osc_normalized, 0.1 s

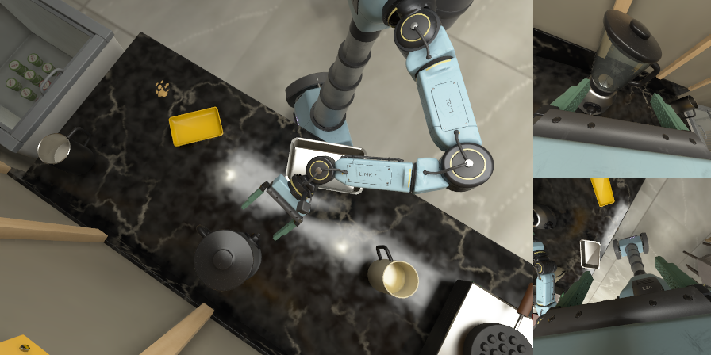R 350 68 702, 0 0 -100, 0 -100 0, 110. L 472 563 325, 81 39 -44, 54 -79 31, 107. Camera 467 641 1199, -4 -21 -98, -98 21 -1

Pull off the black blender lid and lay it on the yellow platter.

[0.000, 0.000, 0.000, 0.000, 0.000, 0.000, -1.00, 0.047, 0.008, 0.128, 0.121, 0.088, -0.017, -1.00]
